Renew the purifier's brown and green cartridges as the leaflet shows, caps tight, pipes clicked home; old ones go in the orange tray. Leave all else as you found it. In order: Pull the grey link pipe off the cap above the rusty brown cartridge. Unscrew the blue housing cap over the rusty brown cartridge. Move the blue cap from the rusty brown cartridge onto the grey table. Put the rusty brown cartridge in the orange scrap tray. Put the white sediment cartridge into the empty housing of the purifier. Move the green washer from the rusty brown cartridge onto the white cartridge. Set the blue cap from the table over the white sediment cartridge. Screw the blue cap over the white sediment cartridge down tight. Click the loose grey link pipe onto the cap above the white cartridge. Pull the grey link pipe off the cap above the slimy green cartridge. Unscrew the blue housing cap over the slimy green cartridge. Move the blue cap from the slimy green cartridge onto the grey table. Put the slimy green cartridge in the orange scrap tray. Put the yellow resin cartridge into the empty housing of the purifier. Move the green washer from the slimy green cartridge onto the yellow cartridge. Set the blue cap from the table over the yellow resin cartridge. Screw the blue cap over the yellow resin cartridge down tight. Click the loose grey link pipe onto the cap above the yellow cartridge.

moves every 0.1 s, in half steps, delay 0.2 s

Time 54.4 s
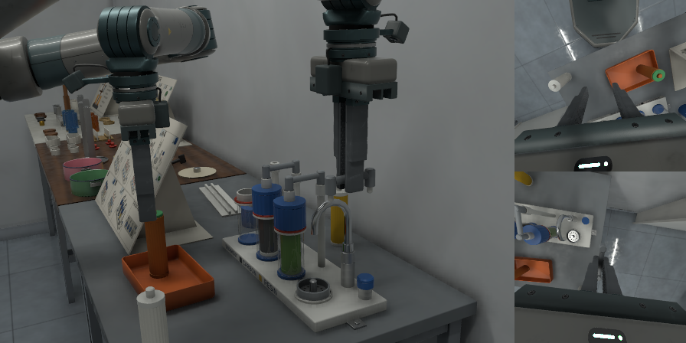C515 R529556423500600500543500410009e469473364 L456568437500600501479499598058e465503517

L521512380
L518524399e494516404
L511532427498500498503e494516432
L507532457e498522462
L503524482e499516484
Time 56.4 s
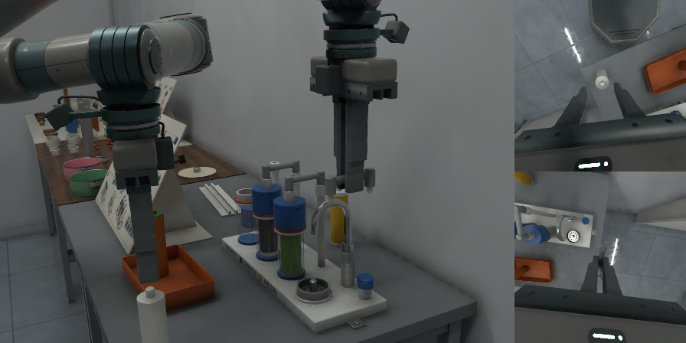C515 R529556423500600500543501410009e469473364 L461575408501600500479500598061e464507492

L495534510
L495548510498500502500
L495556508
L496556506
L496544504
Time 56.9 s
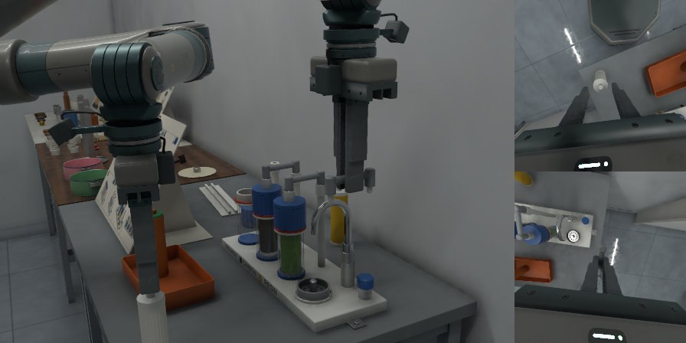C515 R529556423500600500543501410009e469473364 L461583409500600500479500598052e465512494

L498530502
L498516502
hold
hold
L498498500500500500492
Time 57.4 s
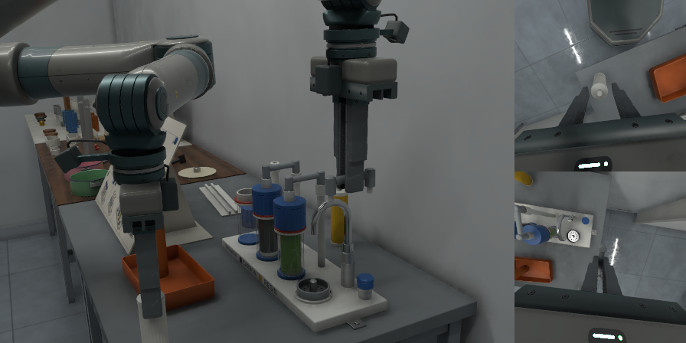C515 R529556423500600500543501410009e469473364 L461589409500600500479500598052e465516494

hold
L498498500500500500492
L498498502500500498492
L498498502500500498492
hold
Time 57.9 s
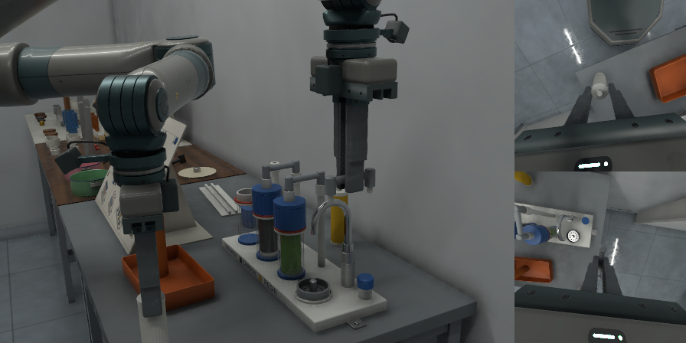C515 R529556423500600500543501410009e469473364 L461589409500600500479500598037e465516494

L498498502500500500492
L498498502500500500492
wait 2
L498488500
L498476502
L499450508
L501430520e499454520
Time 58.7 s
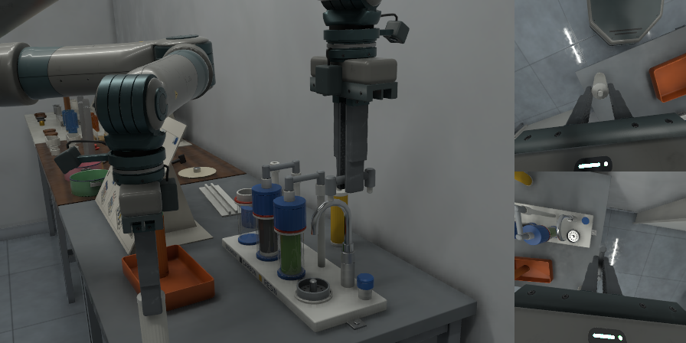C515 R529556423500600500543501410009e469473364 L461588409500600500479500598036e465516494

L511416547
L521412575
L528418600
L531424614
L532432622
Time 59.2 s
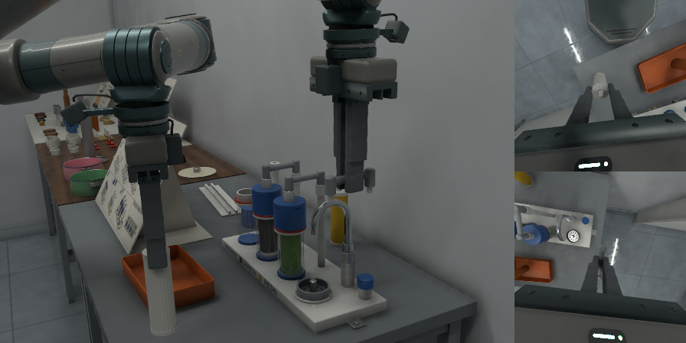C515 R529556423500600501543501410009e469473364 L464572420500600500479501598036e465505505

L534436624
L534438624
L534438626
L534438626
L536438626
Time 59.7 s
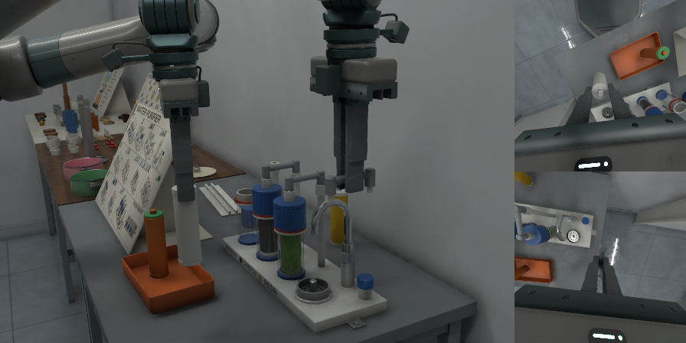C515 R529556423500600500543501410009e469473364 L471559445500600499479501598036e462499530

L534442626e462478603
L536446628
L536452630
L536458632e454492593
L536468634e446478592
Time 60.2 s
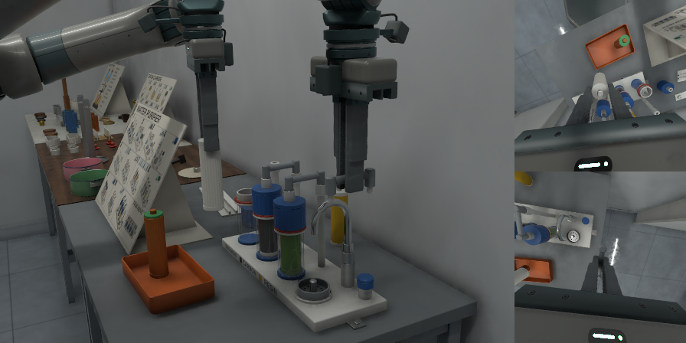C515 R529556423500600500543501410009e469473364 L479547472500600499479501598036e454495552

L537478636e443480588
L537494636e447500583
L536512632e455520575
L531530612e464534562
L526540589e473536548
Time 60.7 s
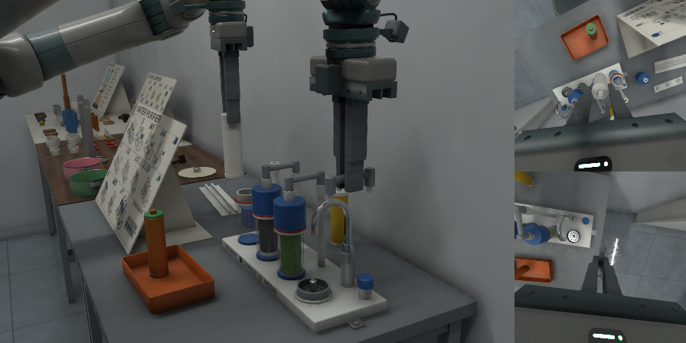C515 R529556423500600500543500410009e469473364 L488544501500600499479501598036e443494571

L515542555e484528529
L506534528e493520514
L501520510e498514506
hold
hold
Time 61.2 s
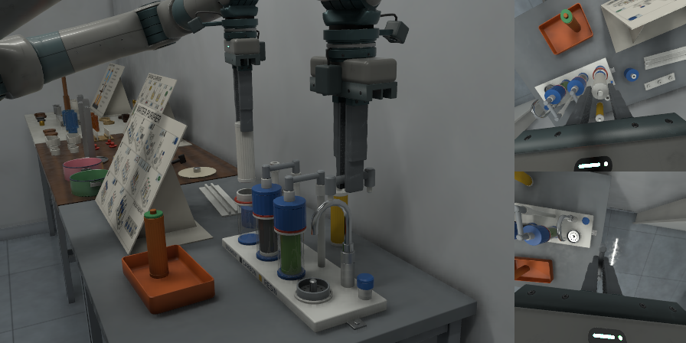C515 R529556423500600500543500410009e469473364 L491552513500600500479500598036e439499578

hold
hold
hold
hold
L498498496
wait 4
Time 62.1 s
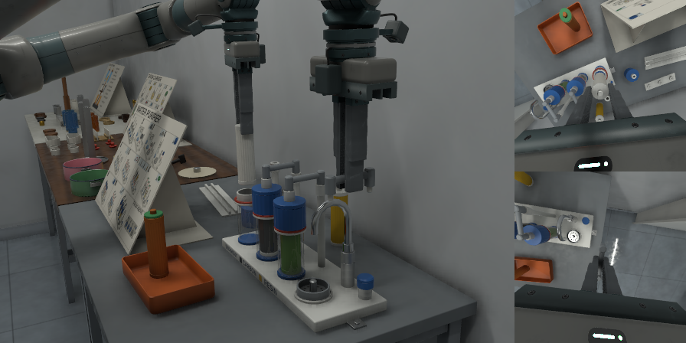C515 R529556423500600500543500410009e469473364 L491552512500600500479500598036e439499578

L498504498
L498512498
L500522500500500502500
L500528500
L500534500
L498540500
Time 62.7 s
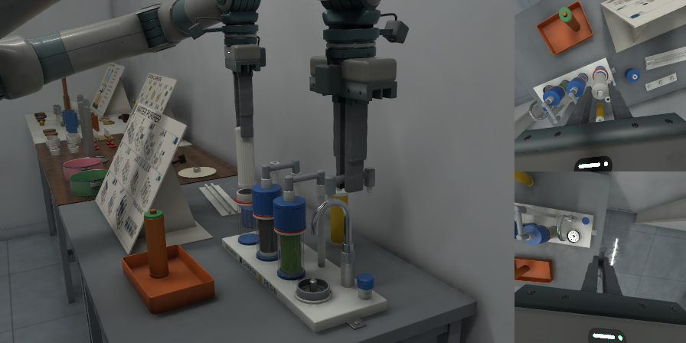C515 R529556423500600500543500410009e469473364 L492555512499600500479500598036e439501578

L496554500
L496568500
L498582498
L498590500
L498582498e504544502
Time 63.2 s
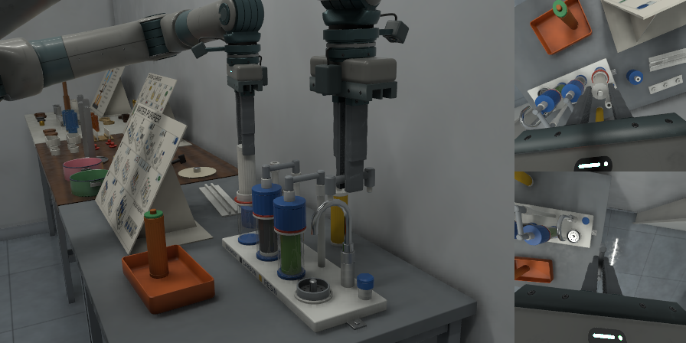C515 R529556423500600500543500410009e469473364 L492566512499600500479500598036e440508579

L498568500e502534502
L498548498
L496532500
L498516500
hold
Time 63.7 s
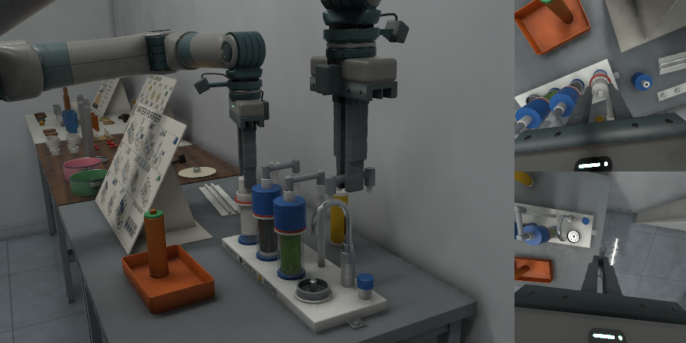C515 R529556423500600500543500410009e469473364 L492582512499600500479500598036e440515580

hold
hold
hold
L498500500500500500512
hold
hold
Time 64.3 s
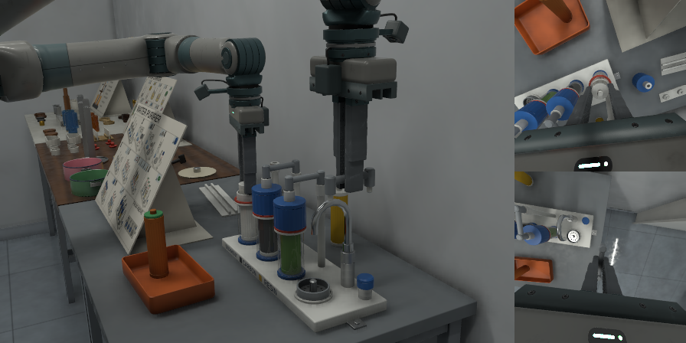C515 R529556423500600500543500410009e469473364 L492583512499600500479500598047e440516580

hold
L498492498
L498482498
L498466498
L498444500
L494428498
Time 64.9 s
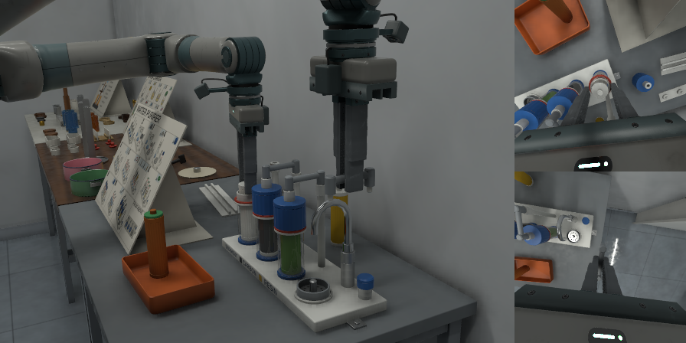C515 R529556423500600500543500410009e469473364 L492581512499600500479500598048e440515580

L488420493
L469428482
L446444465
L419464449e502474494
L398482436e503478492
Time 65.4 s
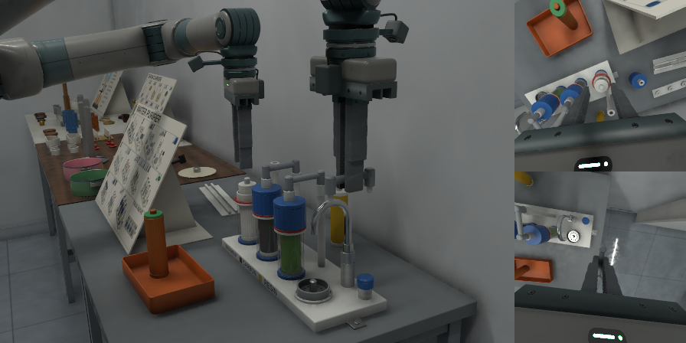C515 R529556423500600500543500410009e469473364 L488567510499600500479500598048e440508579

L385496429500500500500
L379506425
L379512425500500500503
L381518425
L391526431
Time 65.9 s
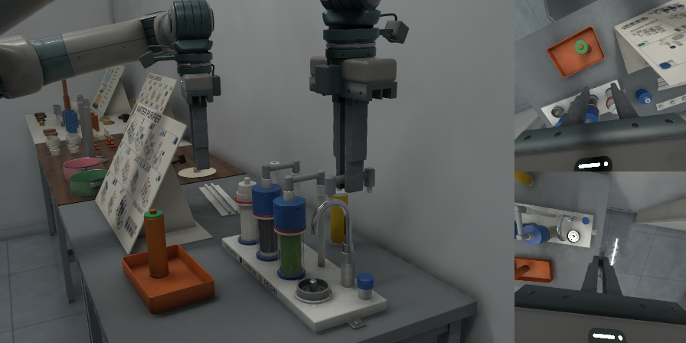C515 R529556423500600500543500410009e469473364 L465566496500600501479500598050e442504576

L406536442
L431542458498500502500
L458538475
L479528487
L490514495
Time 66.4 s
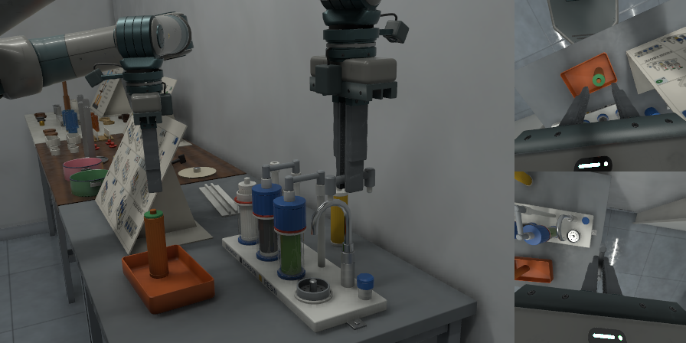C515 R529556423500600500543500410009e469473364 L448573485501600501479500598051e448506569

hold
hold
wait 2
L500506502500500500497
L500514502
L502528504500500500496
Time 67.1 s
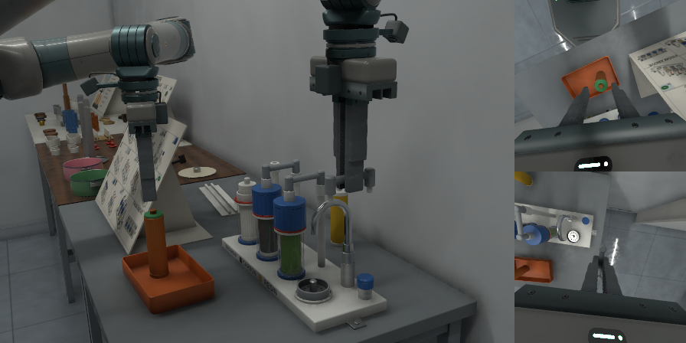C515 R529556423500600500543500410009e469473364 L447575484500600500479500598050e448508568

L502538504
L502540502
L500532502
L498524500
L498518500
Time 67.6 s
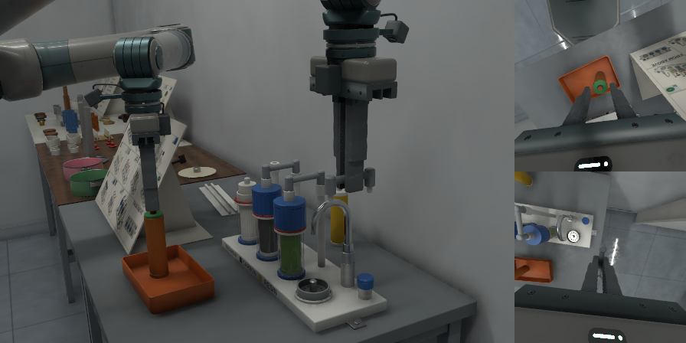C515 R529556423500600500543500410009e469473364 L448581484500600500479500598044e448513569

hold
hold
hold
hold
L498498500500500500496
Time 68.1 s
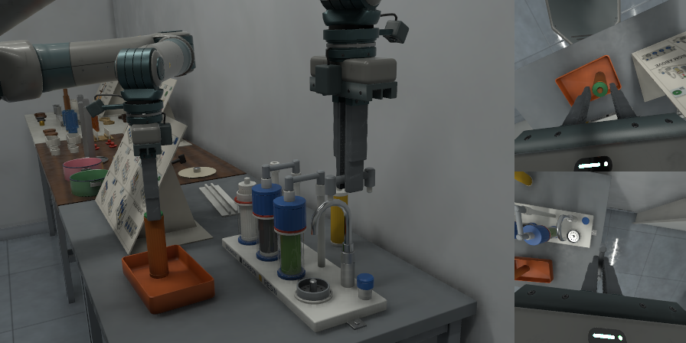C515 R529556423500600500543500410009e469473364 L448584485500600500479500598044e448515569

hold
L498498500500500500496
hold
L498500500500500498496
hold
hold
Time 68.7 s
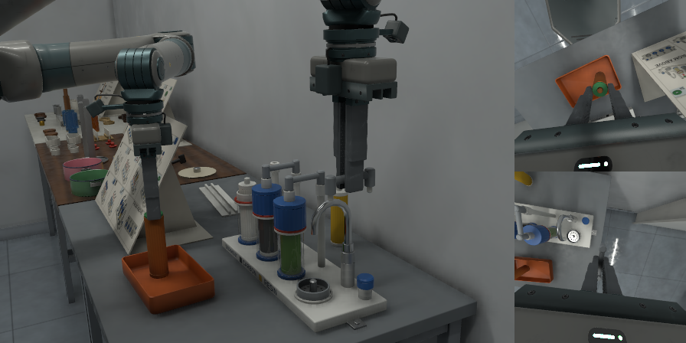C515 R529556423500600500543500410009e469473364 L448584485500600500479500598034e448515569

hold
L498498500500500500496
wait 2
L498494498
L498486498
L498476500
L498466500
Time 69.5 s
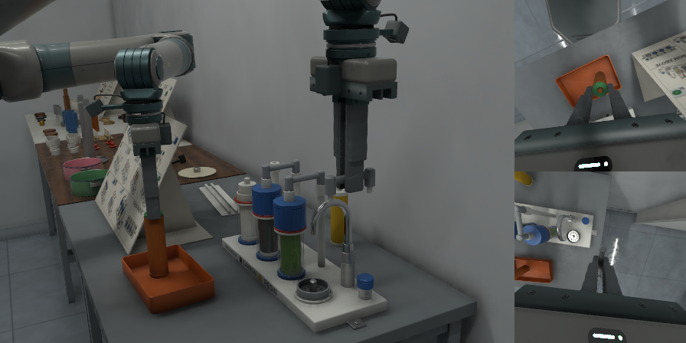C515 R529556423500600500543500410009e469473364 L448584484500600500479500598034e448514569

L504452506
L517440513
L542438527
L567444544
L588458559e467484542
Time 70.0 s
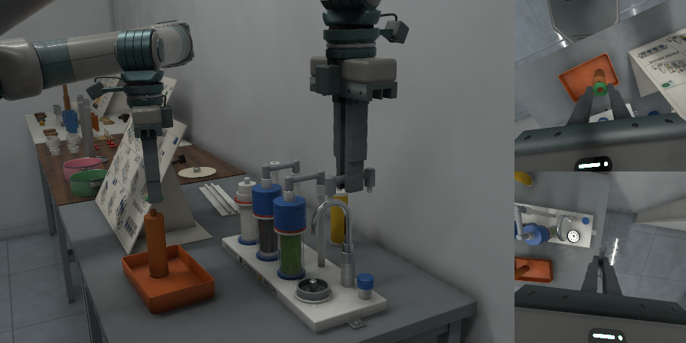C515 R529556423500600500543500410009e469473364 L451574486500600500479500598034e446508571

L602468568e468488538
L607476571
L611482571
L611488571
L606496567
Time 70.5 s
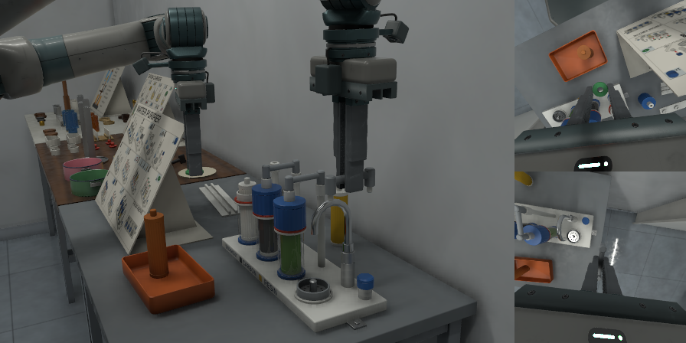C515 R529556423500600500543500410009e469473364 L472567500499600499479501598034e440505578

L592510560
L573522547
L546528531
L525526516
L508518507
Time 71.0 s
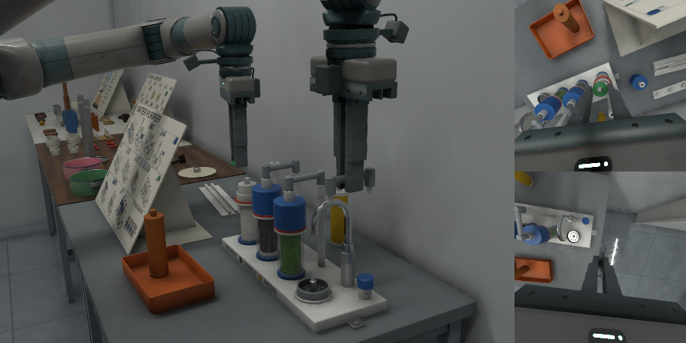C515 R529556423500600500543500410009e469473364 L490570511499600499479500598034e439509580

hold
hold
hold
hold
L500506498
L500512496
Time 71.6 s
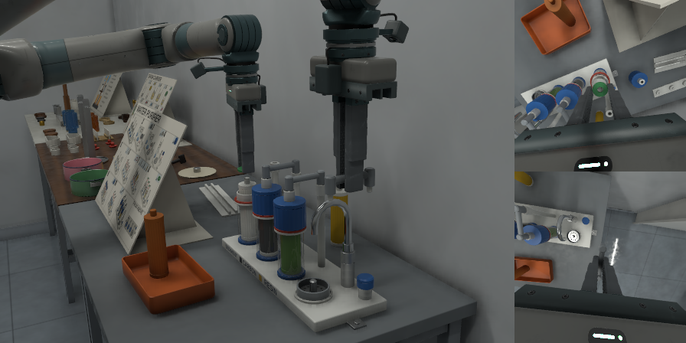C515 R529556423500600500543500410009e469473364 L491572513500600500479500598034e439510580

L500520496
L500522496
L500522498
L498520498
L498516500
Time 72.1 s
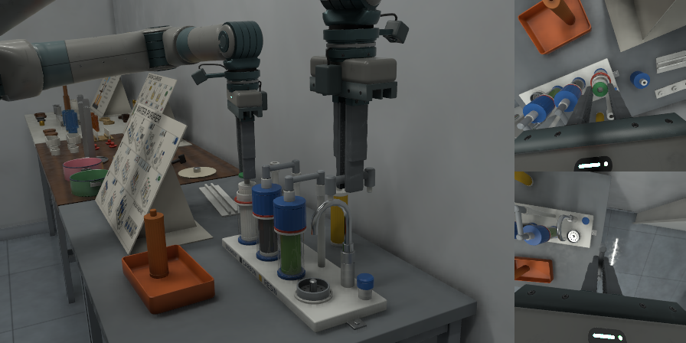C515 R529556423500600500543500410009e469473364 L492576512500600500479500598034e440512580

L498514500
L498508500
hold
hold
L498500498500500500512
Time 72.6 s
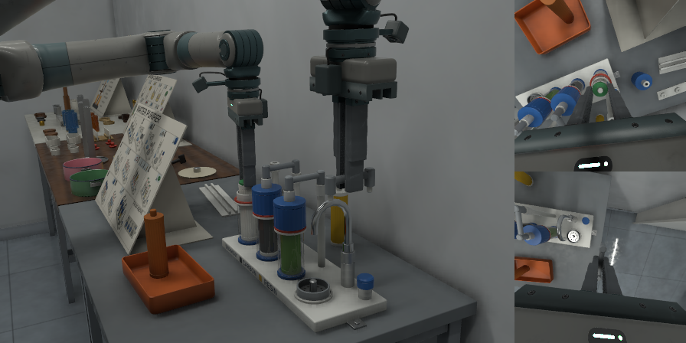C515 R529556423500600500543500410009e469473364 L492579512500600500479500598034e440514580

hold
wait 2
L498496500
L498486500
L498474500e502480496
L498452500e502474496
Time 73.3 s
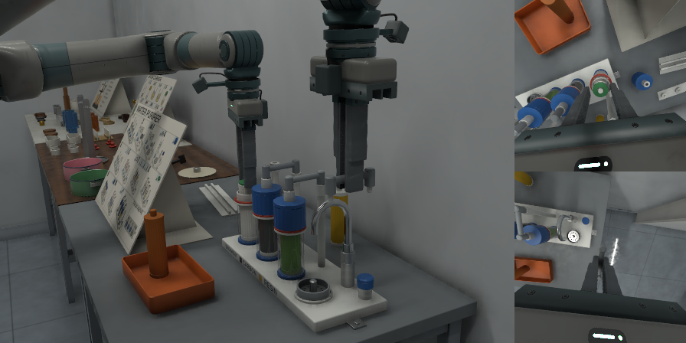C515 R529556423500600500543500410009e469473364 L492579512500600500479500598046e440514580

L498436500e500462496
L498430504e498466498
L499438512500494500506
L500458526500482500500
L498478538500468500505
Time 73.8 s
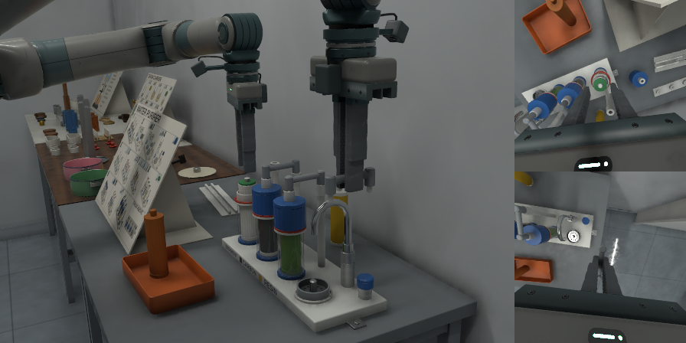C515 R529556423500600500543500410009e469473364 L492568512500600500479500598046e439507580

L499498552500458500500
L500512564500454500505
L501526576500454500500
L501536584500454500505
L501542586500454500500
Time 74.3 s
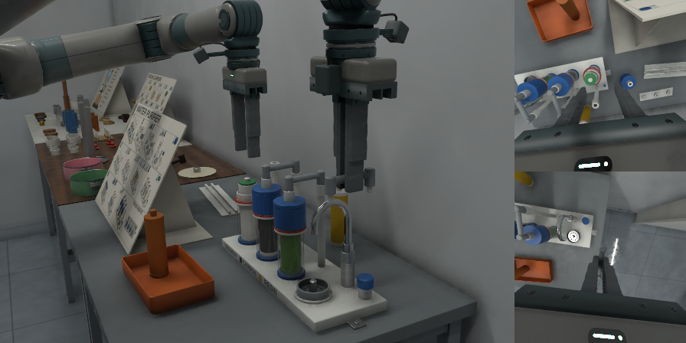C515 R529556423500600500543500410009e469473364 L492566522500600500455500589062e434508586

L501546582500454500505e466520532
L501548572500454500500
L502550564502454500504
L499554554502456500500
L501558546500462500500
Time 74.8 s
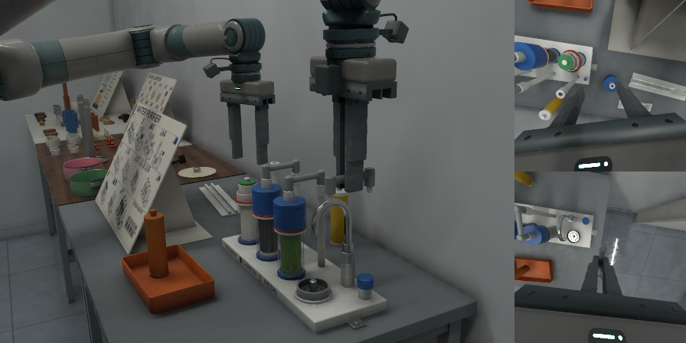C515 R529556424500600500543500410009e469473364 L493576539500600499428500569076e426512593

L500566538500476500500
L500572530
L499562518
L499546508
L498524502
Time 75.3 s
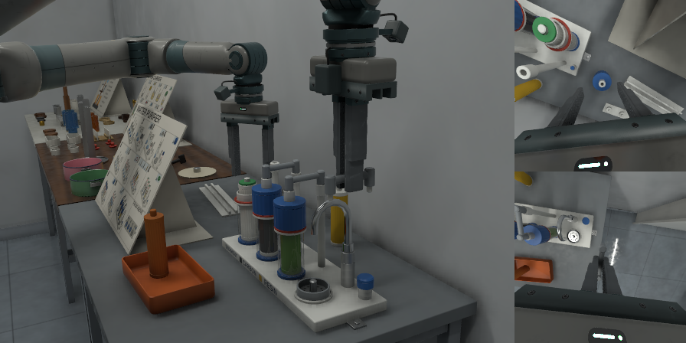C515 R529556424500600500543500410009e469473364 L493590548499600500415500553076e423519596

hold
hold
L498498498
hold
hold
L498504498
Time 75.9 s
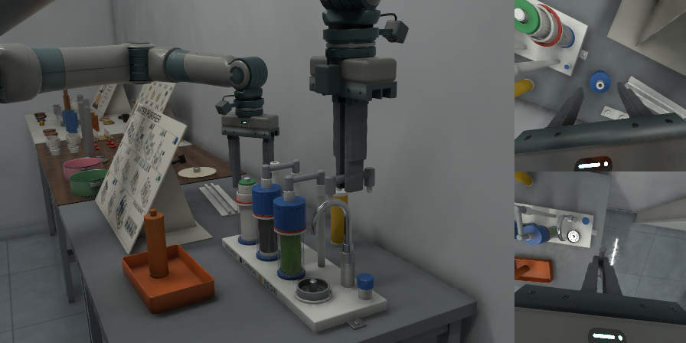C515 R529556424500600500543500410009e469473364 L493594549500600500415500553076e422521596

L498514498500500500495
L496532498
L496546496
L496558496502500498500e504524496
L498560498e509524491
L498558498
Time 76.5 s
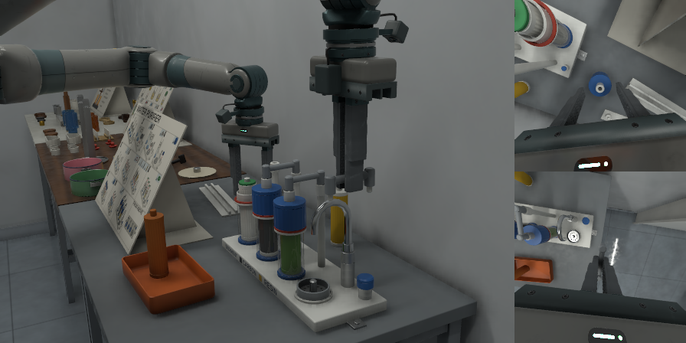C515 R529556424500600500543500410009e469473364 L493601549500600500415500553071e422524596

L498552498
L498540498
L498528498
L500514500
hold
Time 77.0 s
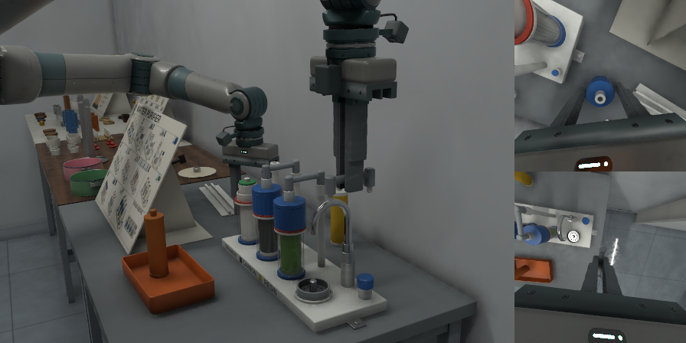C515 R529556424500600500543500410009e469473364 L493612549500600500415500553071e423529595

hold
L498498498500500500460
L498498498500500500460
L498498498500500500460
L498498498500500500490
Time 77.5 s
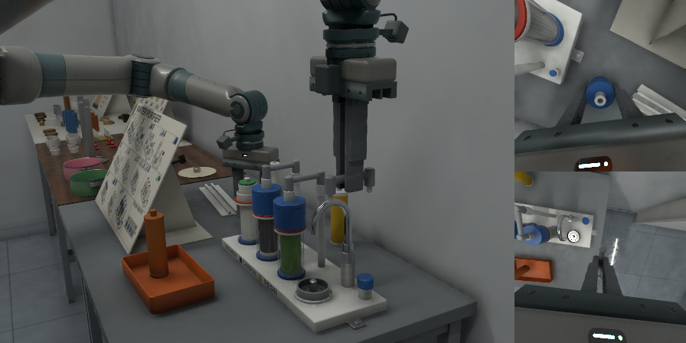C515 R529556424500600500543500410009e469473364 L493613549501600500415500553057e423529595

L498498498500500500490
L498498498500500500490
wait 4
L498488500
L498476500
L498452498
L498430496500498500500
L499404486500494500500e508458498
L498386476500490500500e514446493
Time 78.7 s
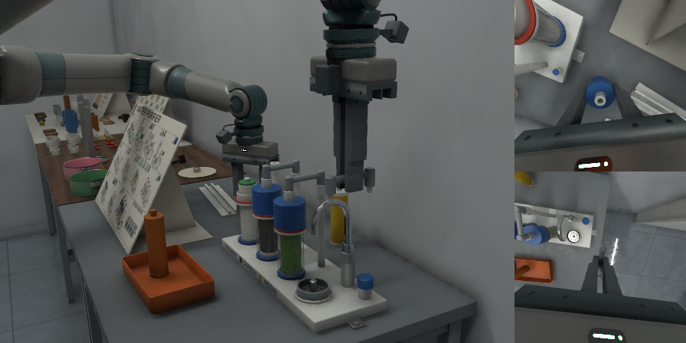C515 R529556424500600500543500410009e469473364 L493607549501600500415500553057e422527596

L498376462500484502500
L495374452500482502500
L494380438500478502500
L493390428500476500500
L495406418500468500500
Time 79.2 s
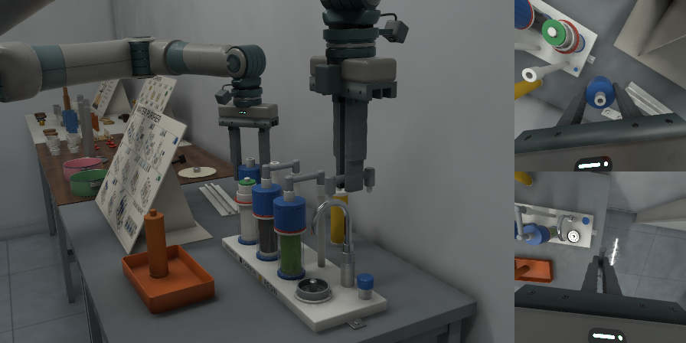C515 R529556424500600500543500410009e469473364 L493582541500600500410500544057e425515594

L494422410500462500500e545454455
L492438402500458500500
L494452400500458500500
L492476408500460500500
L493496424500466500500
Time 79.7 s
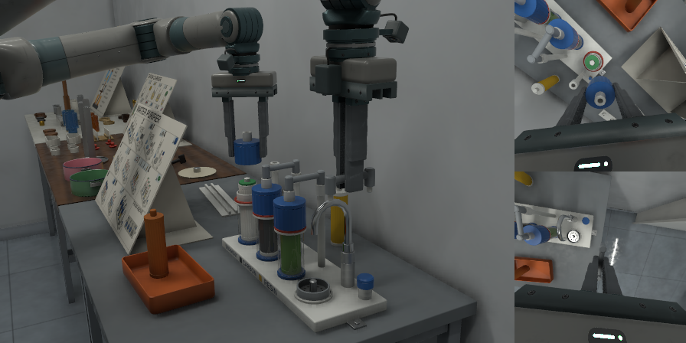C515 R529556423500600500543500410009e469473364 L492567523500600501402500518057e434506585

L495514450498478500500
L496522474
L497516490498496500500
hold
hold
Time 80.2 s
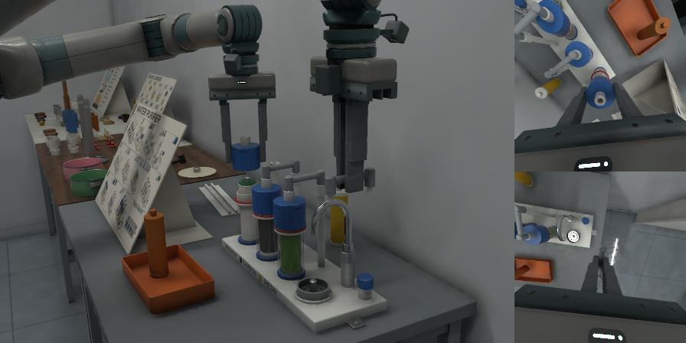C515 R529556423500600500543500410009e469473364 L491568512500600500400500502057e439506579

hold
L498506500
L498516500
L498530500
L500540500
L500546500
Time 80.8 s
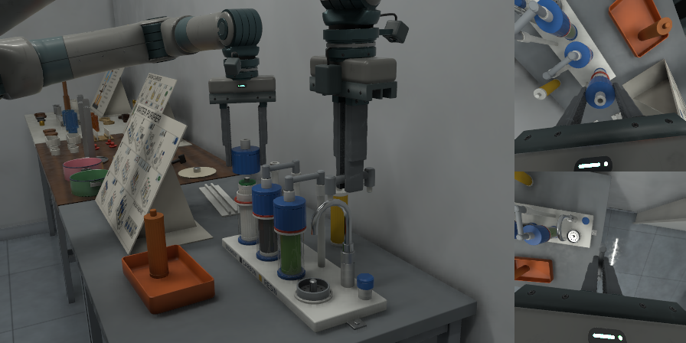C515 R529556423500600500543500410009e469473364 L491570512500600500400500502057e440508579

L498544500
L498538500
L498526500
L498518500e504504496
L498514498e506504494
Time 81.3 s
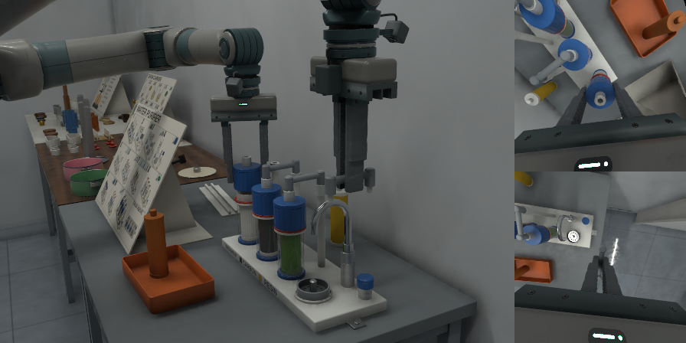C515 R529556423500600500543500410009e469473364 L492580512500600500400500502057e440513580

hold
hold
hold
hold
L498502498500544500500
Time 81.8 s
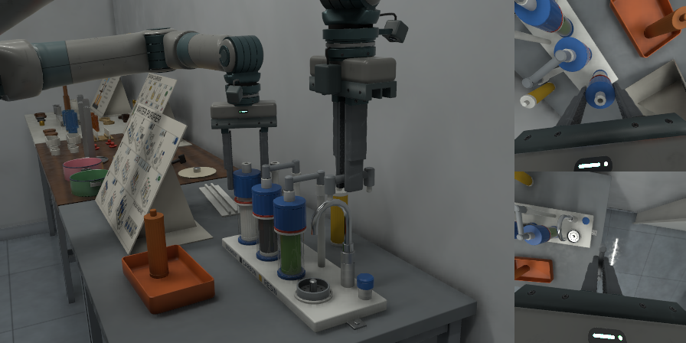C515 R529556423500600500543500410009e469473364 L492582512500600500400500502057e440513580

L498502498500588500500
L498502498500620500500
L498502498500632500500e504506496
L498502498500636500500
L498502498500636500500
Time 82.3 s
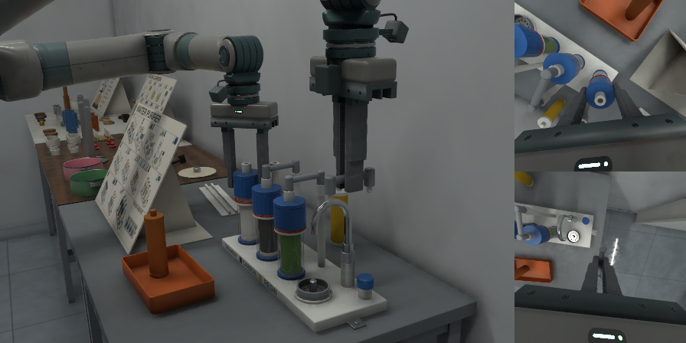C515 R529556423500600500543500410009e469473364 L492582512500600500417500556057e440514580

L498502498500636500500e504506496
L498502498500636500500
L498502498500636500500
L498502498500636500500e504506496
L498502498500636500500
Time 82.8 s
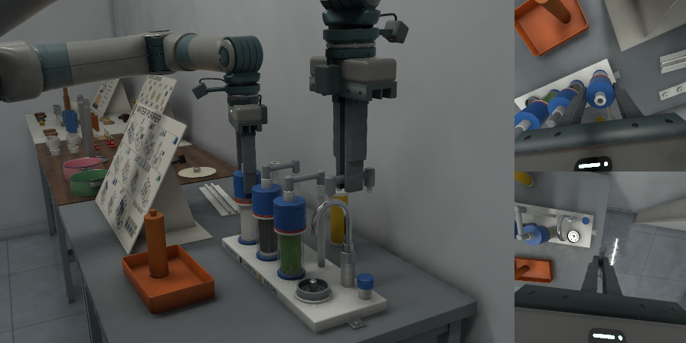C515 R529556423500600500543500410009e469473364 L492582512500600500501500600057e440515580

L498502498500636500500
L498502498500638500500e504506496
L498502498500638500500
L498502498500636500500
L498502498500636500500e506506494
